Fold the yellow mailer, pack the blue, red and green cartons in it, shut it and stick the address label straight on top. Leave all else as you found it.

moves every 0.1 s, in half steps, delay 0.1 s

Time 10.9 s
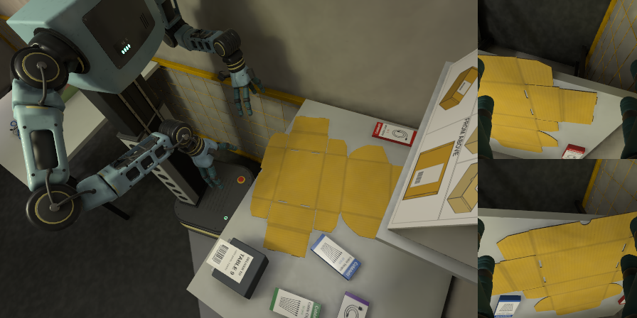C556 R447683361530595507535482592111t519434631i519566631m481566631r481434631e381609303 L472683426518595475536518592112t519566631i519434631m481434631r481566631e406640491

hold
B501499500
B508495502
B520488505
B533480508
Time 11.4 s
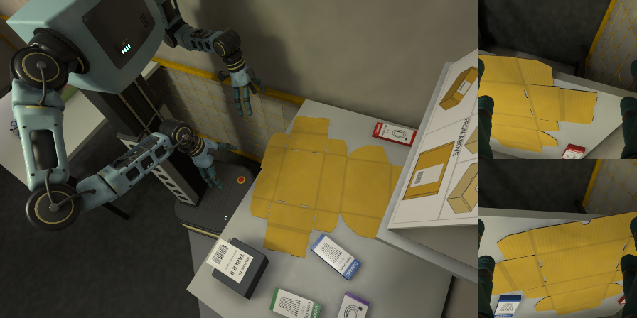C556 R447682360530595506535483592111t519434631i519566631m481566631r481434631e382609302 L472682426518595475536518592112t519566631i519434631m481434631r481566631e406640490

L506502492 B543473511
B550469512
B552467513
B550469512
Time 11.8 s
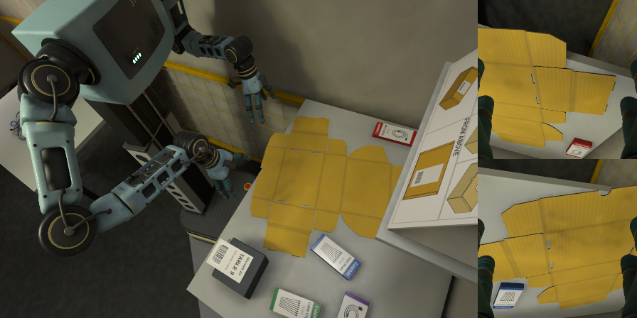C556 R461683347530595507533482593111t519434631i519566631m481566631r481434631e397609287 L484683413519595475533518593112t519566631i519434631m481434631r481566631e416640475

B544472511
B534479509
B522486506
hold
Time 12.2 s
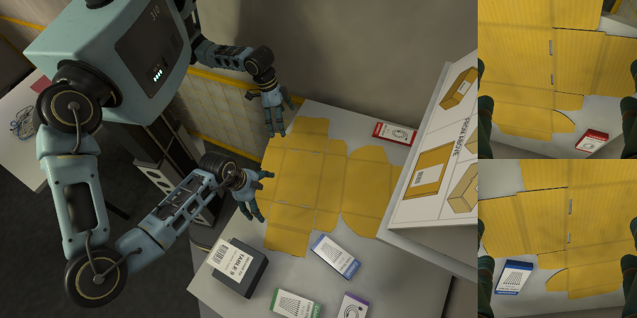C556 R477683331529595509530482594111t519434631i519566631m481566631r481434631e414609270 L498683398519595476530517594112t519566631i519434631m481434631r481566631e427640459

hold
hold
hold
hold
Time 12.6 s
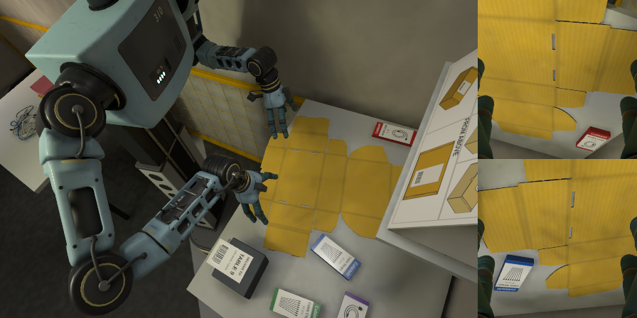C556 R478682330530595509529482594111t519434631i519566631m481566631r481434631e416609268 L498682397520595476530518594112t519566631i519434631m481434631r481566631e428640457

hold
hold
hold
hold
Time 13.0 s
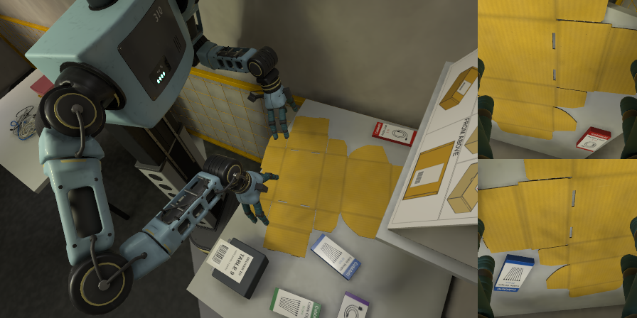C556 R479683330529595509529482594111t519434631i519566631m481566631r481434631e416609268 L499683397519595476530517594112t519566631i519434631m481434631r481566631e429640457

E503502
E520510
E544523
E563532
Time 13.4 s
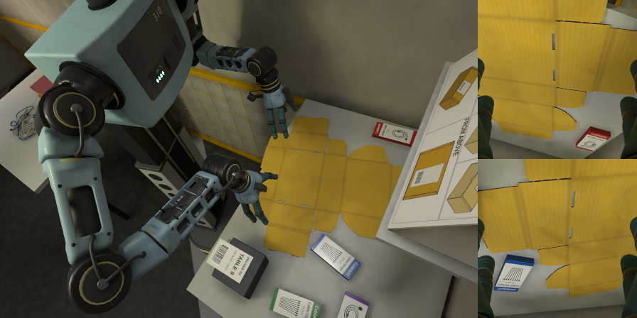C556 R478683330530595509529482594111t519434631i519566631m481566631r481434631e416609268 L499683397519595476530518594112t519566631i519434631m481434631r481566631e429640457

E563532
hold
hold
hold
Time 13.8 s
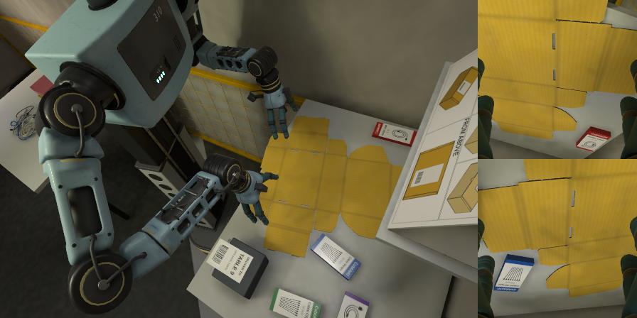C556 R478683330530595509529482594111t519434631i519566631m481566631r481434631e416609268 L499683397519595476530518594112t519566631i519434631m481434631r481566631e429640457

hold
hold
hold
hold
R531504496499500496500t500508500i500492500m500492500r500508500 L528504489499500496500t500492500i500508500m500508500r500492500
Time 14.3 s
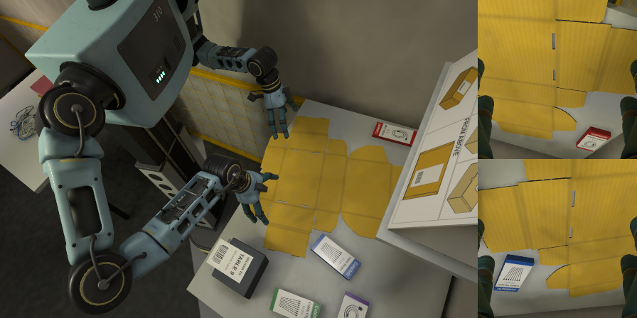C556 R478683330530595509529482594111t519434631i519566631m481566631r481434631e417609268 L499683397519595476530518594112t519566631i519434631m481434631r481566631e429640457

R564510492496502491500t500512500i500488500m500488500r500512500 L560510477496498491500t500488500i500512500m500512500r500488500
R596514488495502487500t500511500i500489500m500489500r500511500 L591514464495498487500t500489500i500512500m500512500r500488500
R611516486496504484500t500511500i500489500m500489500r500511500 L603516462496496484500t500489500i500511500m500511500r500489500
R617516486495504483500t500511500i500489500m500489500r500511500 L608516457495496483500t500489500i500511500m500511500r500489500e567512452
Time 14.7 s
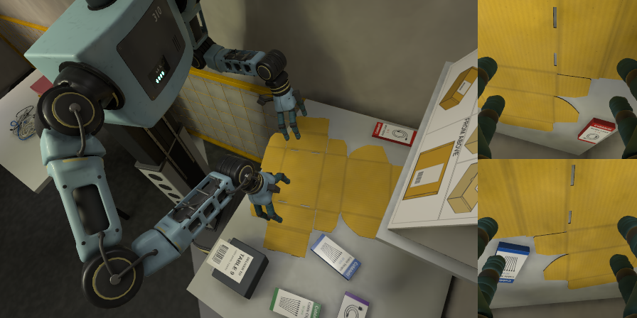C556 R489685328534594507529483594092t519446631i519555631m481555631r481445631e421611270 L510684392524594475530518594093t519554631i519446631m481446631r481555631e435642454

R617514486495504483500t500511500i500489500m500489500r500511500 L608516457495496483500t500489500i500511500m500511500r500489500e566508450
R614514485493504481500t500511500i500489500m500489500r500511500 L607516456493498481500t500489500i500511500m500511500r500489500e566504450
R614514485493502481500t500511500i500490500m500490500r500511500 L608516457493498481500t500489500i500511500m500511500r500489500
R617516486495502481500t500510500i500489500m500489500r500511500 L608516457493496481500t500490500i500511500m500511500r500489500
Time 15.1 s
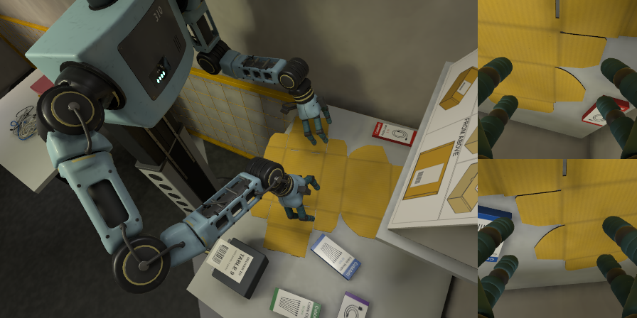C556 R510688326543590503530483594066t519460631i519542632m481542632r481458632e430615275 L529688385534590473530518594067t519540631i519458632m481458632r481542631e447643445

R617518486495502483500t500505500i500496500m500496500r500504500 L609516459495496483500t500496499i500506499m500506499r500494499
R611524486495504483500t500503500i500496500m500496500r500505500 L602524460495496483500t500485497i500523495m500523495r500477495
R600534486494504485500t500504499i500495499m500495499r500505499 L591534464496498484500t500496499i500506499m500506499r500494499
R567548491496502489500t500513497i500481496m500481496r500519496 L561548476496498489500t500485497i500522495m500522495r500478495
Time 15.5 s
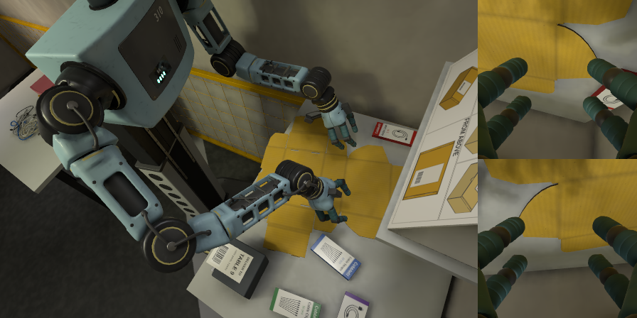C556 R531691323552586500530482594052t519467631i519535632m481535632r481465632e440618283 L548692377543586471529517594038t519528630i519473630m481473630r481527630e460642438

R533556496t500505499i500493499m500493499r500507499 L530554488t500506502i500492502m500492502r500508502
R506542500t500497500i500502500m500502500r500498500 L507542497r500509502
Rt500493501
R496504501t500495501
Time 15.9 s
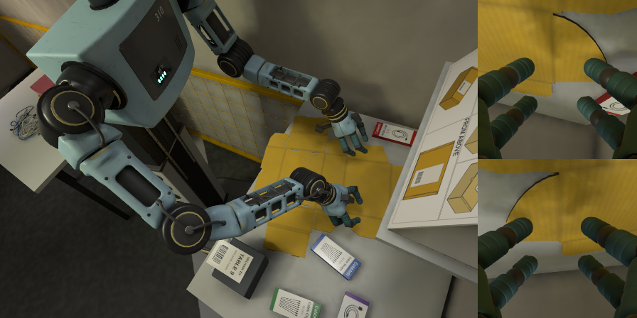C556 R538700322554584498529483594040t519471630i519528630m481528630r481472630e445621291 L554700375546584470529518594042t519530631i519472631m481472631r481528631e466640433

hold
L498500501
R498502501 L498502501
R498514501 L498514501
R498526501499502498500 L498526501501500497500
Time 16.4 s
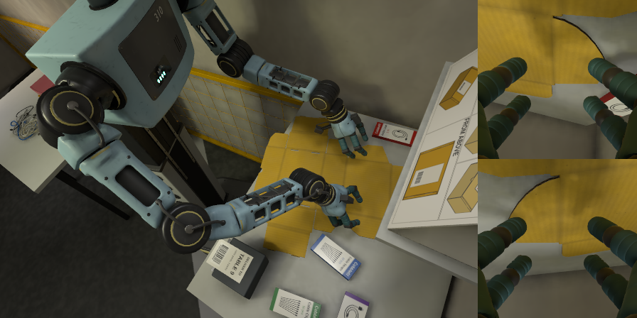C556 R537700322555584498529483594047t519468631i519532631m481532631r481469631e445622292 L554700375546584470529518594048t519532632i519468631m481468631r481532631e466640433

R498532501 L498532501
R498530501 L498530501
R498524501 L498524501500500500500
R498520501 L498518501
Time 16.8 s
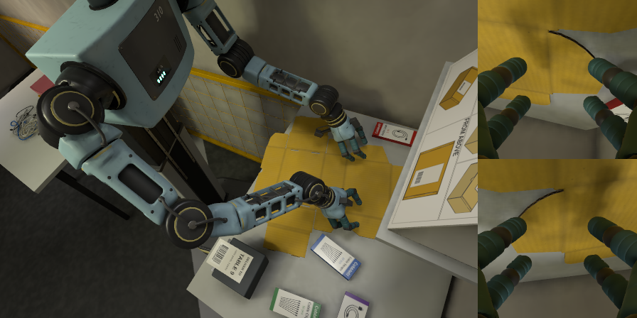C556 R538705322555583498530483594047t519468631i519532631m481532631r481469631e445624295 L554705375547583470530517594048t519532632i519468631m481468631r481532631e466640432

R498514501 L496514501
R498512501 L498512501
L498512501
Lt501500500
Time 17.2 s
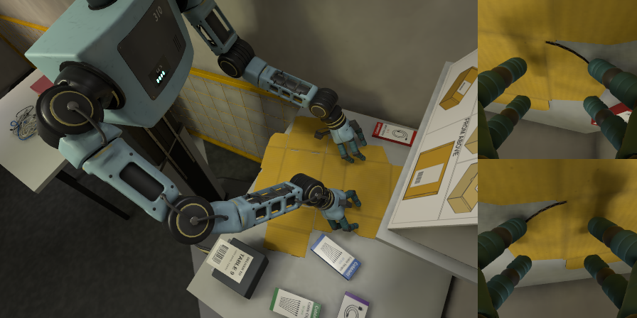C556 R537707322555583497530483594047t518468631i519532631m481532631r481469631e446624297 L554707375547583470530517594048t518532631i519468631m481468631r481532631e467639431

Lt501501500
hold
Rt502498501
R498508501 L496508501t502501500
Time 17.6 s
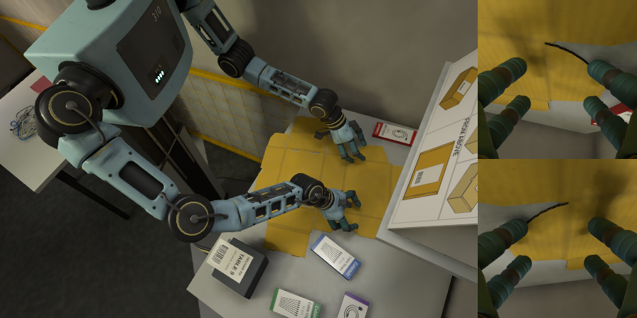C556 R537708322555583497530484594046t518469630i519532631m481532631r481469631e446624297 L554708375547583471530516594047t518531631i519468631m481468631r481532631e468639431

R489504504 L489506504
R476502510t502497501 L478502509
R459502516504504499500e474506478 L468500512498506501500t502502501
R444502522504510499500 L462502517498510501500
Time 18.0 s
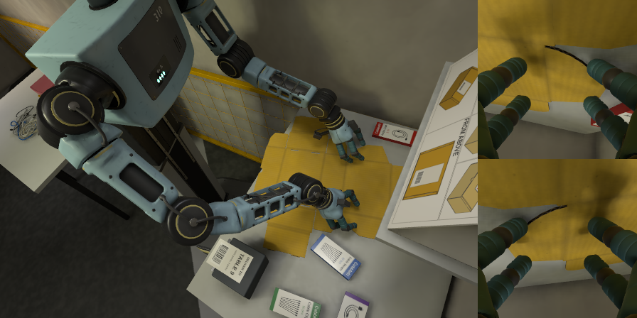C556 R536707322555583497530484594047t518469631i519532631m481532631r481469631e445624296 L553707375547583471530516594047t519531630i519468631m481468631r481532631e466640432

R432502529504516499500 L462502517498516501500e475510529
R427504533503520501500 L462502519499518503500
R424504536502522499500 L462504519499522503500
R423504539502524499500 L461504522498522501500
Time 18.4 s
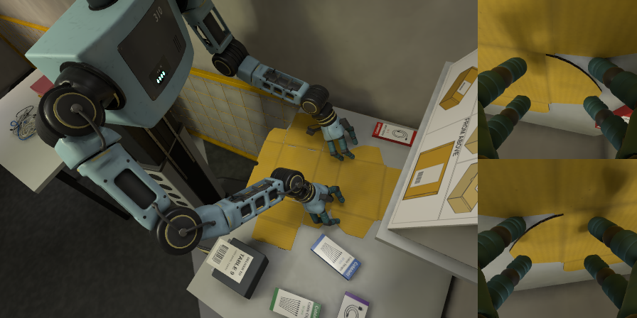C556 R525707327555583493538483591048t519468631i519532631m481532631r481469631e439627293 L546707378544583466538516591048t519532631i519468631m481468631r481532631e461642437

R425504538502522499500 L461504520498522501500
R430504536503520501500 L461504520498520501500
R441504530503518501500 L468504517501516502500t500502501
R452506525500514500500t500498500 L473504513501512502500
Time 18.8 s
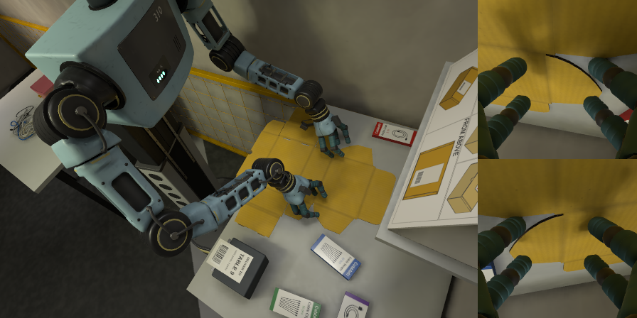C556 R513707333554583486549483585048t519468631i519532631m481532631r481469631e432631294 L540707381539583461550517585048t519532631i519468631m481468631r481532631e458642445

R470506516500510500500 L481504507499508503500t500502500
R484502508 L491502504t500502500
R499490496 L502490499
R502476493503500501500 L511476500499500503500
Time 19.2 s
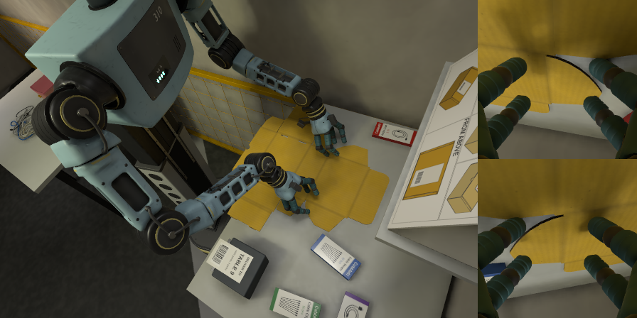C556 R508707336553583483553483583048t519467631i519532631m481532631r481469631e429633295 L538707382537583459553517583049t519533631i519468631m481468631r481532631e457642448

R485466512504500509500 L507462519501504514500t500501500
R457466543506498521500t500501500 L497456542504508531500t500499500
R431472570509498533500t500502500e507500508 L483460567505512545500
R418476586511496539500 L479466577503514552500t500498500
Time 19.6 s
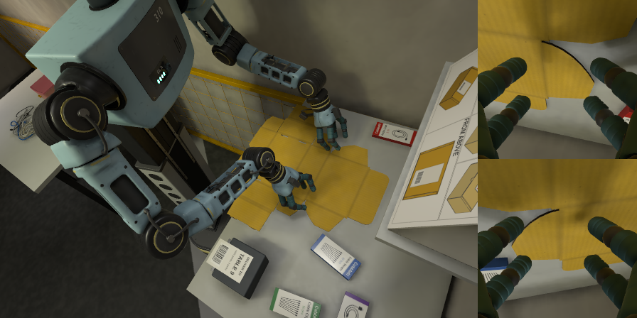C556 R504702339546587486554485583049t519466631i519532631m481532631r481469631e428632293 L538701386527587460553522582050t519533631i519468631m481468631r481532631e460641450

R414484594512496541500 L475482574505512550500
R414490598512496541500 L479494560504510542500
R415496596512496542500 L485500538502506527500
R415500596512496542500
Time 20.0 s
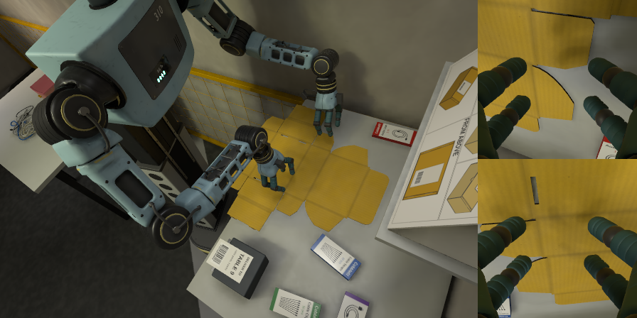C556 R489700355525597493555492583048t519468631i519532631m481532631r481469631e430634298 L534699398500592461551534579048t519532632i519468631m481468631r481532631e467637456

R421514589511496539500 L496500506501502504500
R429532577509498533500
R455546550506498521500
R477552524 L497498499
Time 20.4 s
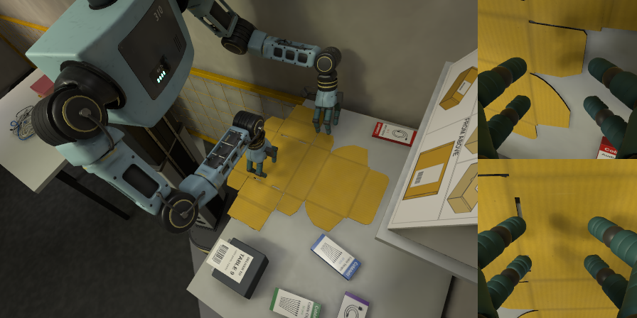C556 R476703370503600499555499584048t519468631i519532631m481532631r481469631e431637308 L534699399496592461551535579048t519532632i519468631m481468631r481532631e469637456

R491544506
R497532499
R497520499
R497514499
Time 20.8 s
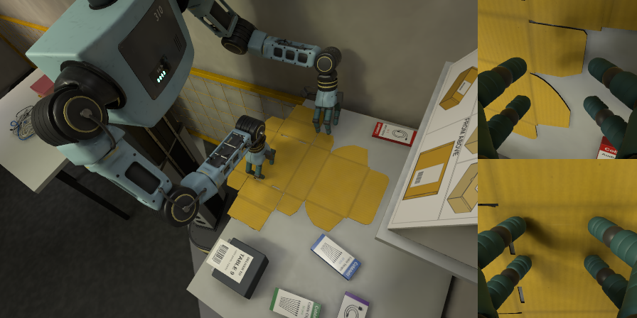C556 R475710372501600500554500584048t519468631i519532631m481532631r481469631e430638311 L534699399496592461551535579048t519532632i519468631m481468631r481532631e469637456

R497514499
Rt499501500
Rm500500501r500499501
hold
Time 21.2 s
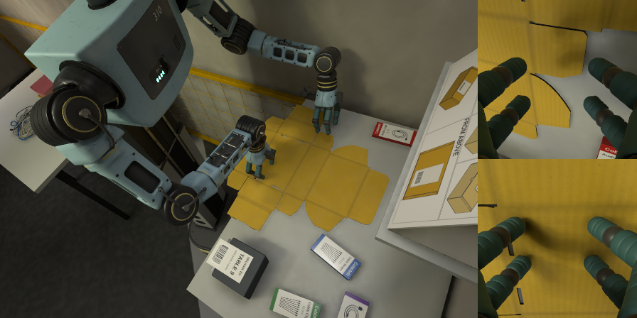C556 R475711372500600500554500584048t519467631i519532630m481532630r481468631e431638312 L533699399496592461551535579048t519532632i519468631m481468631r481532631e469637456

Ri500501501
Rm500501501
Rt500502501
hold
L499500498
R497514499500500500500
hold
Rr500499501
Ri500502501m500502501
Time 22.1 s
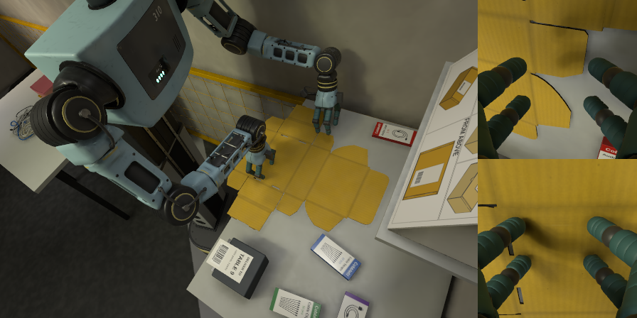C556 R475710372500600500554500584048t519467631i519531631m481531631r481468631e431638312 L533699399496592461551535579048t519532632i519468631m481468631r481532631e469637456

Rt500503501
R497514497499500496500t500503500 L499502498
R496514500494500490500r500499500 L503512497
R494514500492500484500m500503500 L503522497498500501500
R494514500488500481500i500503501 L504532499
R494514500488502481500 L500534500
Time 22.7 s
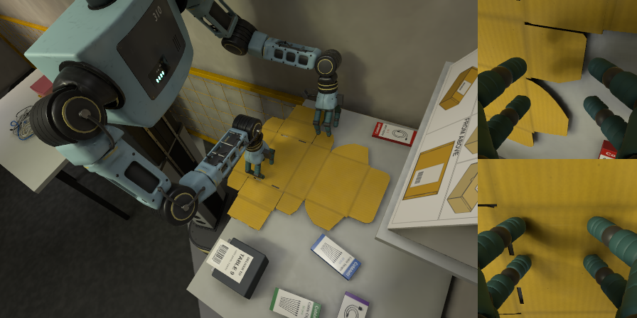C556 R474710372506600496554500584048t519467631i519532631m481532631r481468631e430639312 L534701399496592461551536578048t519532632i519468631m481468631r481532631e470637455

R496514501490500485500r500498500 L499532496
R497514499494500490500t500503500 L493524492
L489514483e493506483
R499514498i500503500 L489504483e490506487
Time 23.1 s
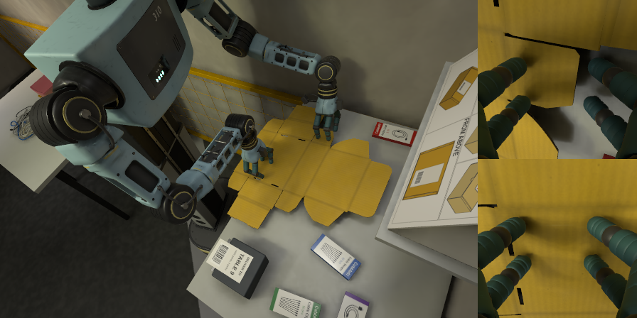C556 R474710372514599491554500584048t518467631i519532631m481532631r481468631e429639313 L533707398496592460551536578048t519532632i519468631m481468631r481532631e470637453

L490496487e494506491
L490486487
L486472480
R499514498503500501500t500503500 L479460468
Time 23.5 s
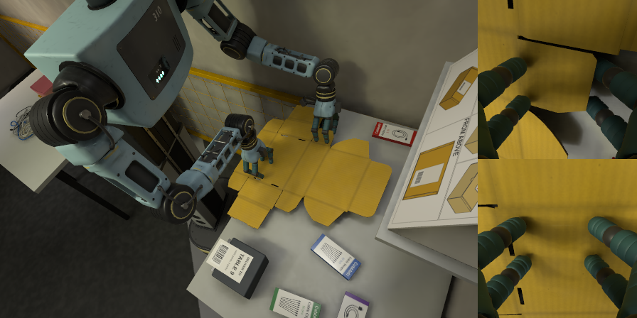C556 R474710372514599491554500584048t518468631i519532631m481532631r481468631e429639313 L532706395496592461551536578049t519532632i519468631m481468631r481532631e469638451

R501514497506500509500i500503501r500498501 L472452455
R502514495510500513500 L465454445500502504500
R502514495511500517500r500498501 L461460438498504512500t500498499
R502514495511500517500t500504500 L460476436498506516500
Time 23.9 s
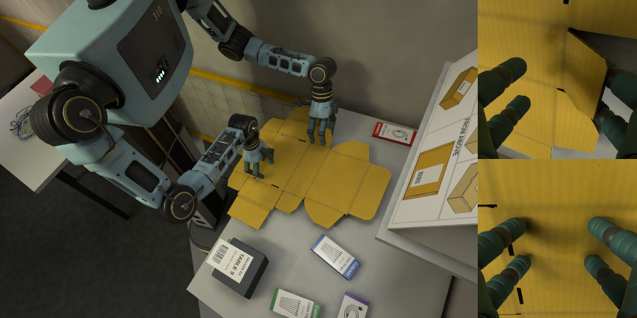C556 R474710372509599494554500584048t518468631i519532631m481532631r481468631e429639313 L527698387495592461551536578049t519533632i519468631m481468631r481533631e466639451

R503514497510500513500 L461494434497506519500
R501514497507500508500 L462514437497506519500
L465528445496506517500t499498500
L472538455496506517500
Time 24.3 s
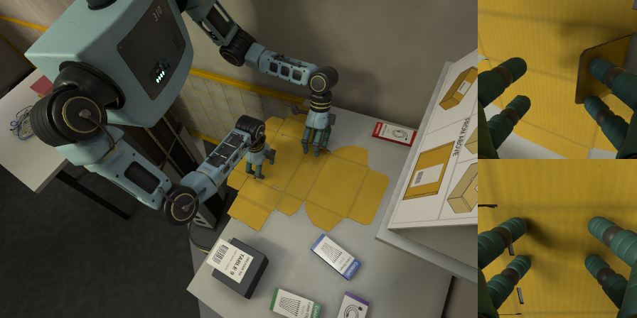C556 R475710372500600500554500584047t518468631i519532631m481533631r481468631e430639312 L520697376484590460549543576049t519533631i519468631m481468631r481533631e468639445

L479542468494506517500
L487536479495506515500
Rm500501500r500497500 L494524490
L501502504t501500500
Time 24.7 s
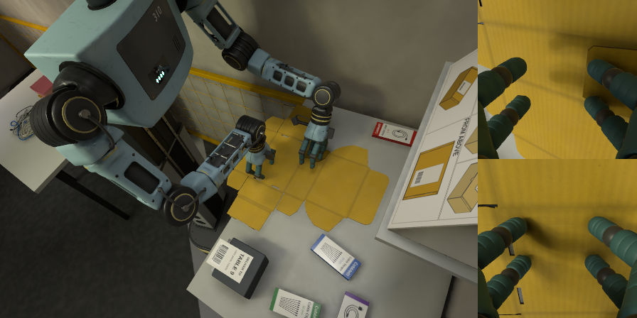C556 R475710372500600500554500584047t518468631i519532631m481533631r481468631e431638312 L516704371473587458547550573047t518531631i519468631m481468631r481533631e471638438

L508474516t501501500
Rt500503501 L520458533
Rr500497501 L531456550
L539468560
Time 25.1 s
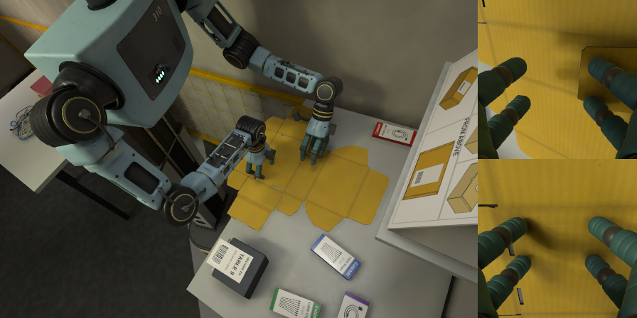C556 R475710372500600500554500584047t518468631i519532631m481533631r481468631e430638312 L518700374473587458548550572048t519532631i519468631m481468631r481532631e471638439

Rm500500501 L540486564
Rt500502500 L533490568
L518478579503498497500e492500544
L495472590504498494500
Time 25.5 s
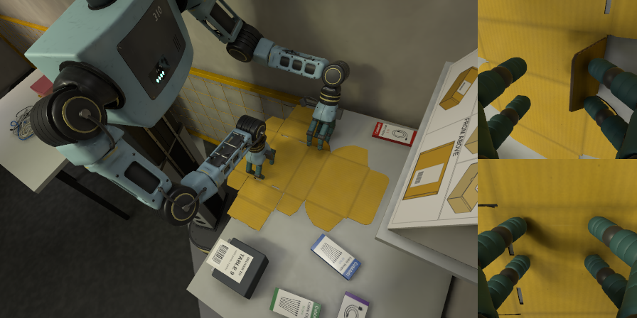C556 R475710372500600500554500584048t519468631i519532631m481532631r481467631e431638312 L525697385473587458547550572048t519532631i519468631m481468631r481532631e474636445

L463482598507498491500
L438500598507498491500
Rr500499500 L422514595505498491500
L416522591505498491500
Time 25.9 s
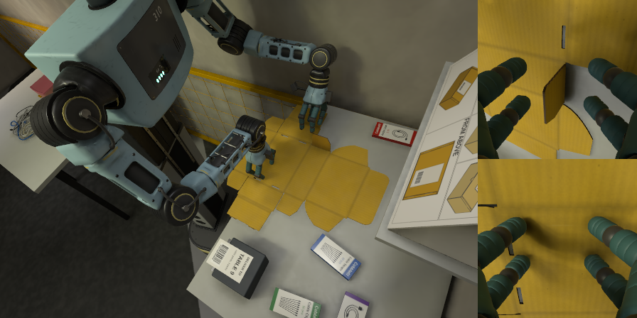C556 R475710372500600500554500584048t519468631i519532631m481532631r481467631e431639312 L519694402479589460549545575048t519532631i519468631m481468631r481532631e466638458

Rm500500499 L412528588506498493500e403486575
L410532583506498493500e402480567
L410538576506498493500e402474558
L414540566505500491500
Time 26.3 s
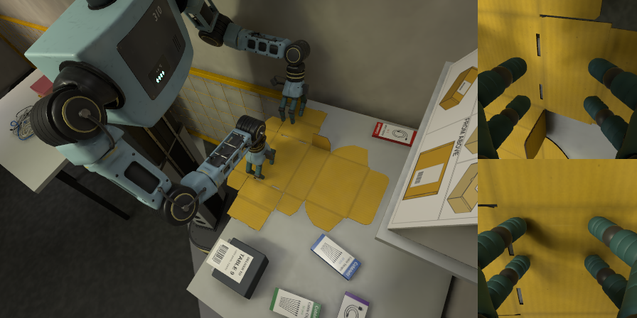C556 R475710372500600500554500584048t518468631i519532631m481532631r481467631e431639312 L504699417484591463550540577048t519532631i519468631m481468631r481532631e449636471

L426538553504500494500
Rm500500501r500500501 L446528537503500497500
L471516518
L490506506502500499500
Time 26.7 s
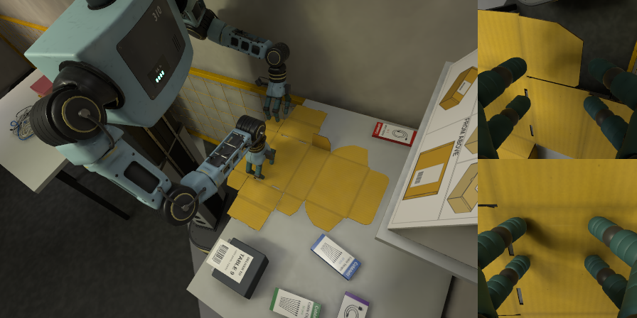C556 R475710372500600500554500584048t518468631i519532631m481532631r481467631e431639312 L492705426488593465551537578048t519532631i519468631m481468631r481532631e435631479

hold
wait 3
Rr500501500 L501502497
hold
Rt501502500i500502500
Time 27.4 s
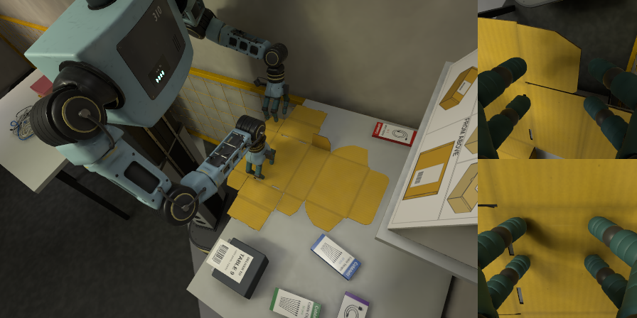C556 R475710372500600500554500584048t518468631i519532631m481532631r481467631e431639312 L491705426488593465551536578048t519532631i519468631m481468631r481532631e434630479

hold
hold
L500518500
Rt500502500 L500536500
Rm500499500 L499542498
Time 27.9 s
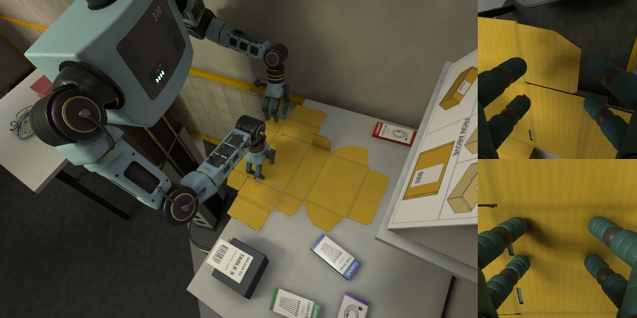C556 R475710372501600500554500584048t519468631i519532631m481532631r481467631e431639312 L491706426488593465551536578048t519532631i519468631m481468631r481532631e434630479

Rr500502500 L496536495
L491520488
L489508483
L491500482
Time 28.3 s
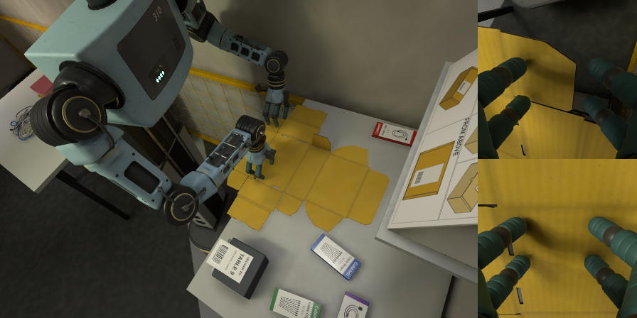C556 R475710372501600500554500584048t519468631i519532631m481532631r481467631e431639312 L491713425488593465551536578048t519532631i519468631m481468631r481532631e435632477

L493494488
L494482491
Rt500501500 L494468491e486496503
L490452487
